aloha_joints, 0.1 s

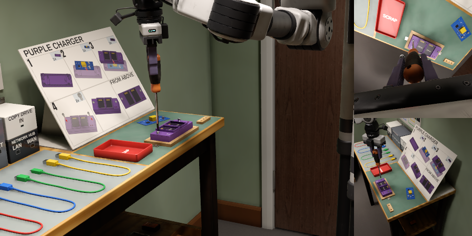R joints -69 100 74 120 72 98 -73, 633 47 205, -1 -1 -100, 32 -95 1, 33. Torso joints 613. Camera 292 1515 518, 18 -94 -29, -98 -18 -5
[-1.203, 1.753, 1.297, 2.098, 1.262, 1.705, -1.266, 0.30, 0.613]

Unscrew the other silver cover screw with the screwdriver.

[-1.192, 1.742, 1.297, 2.098, 1.270, 1.717, -0.735, 0.22, 0.615]
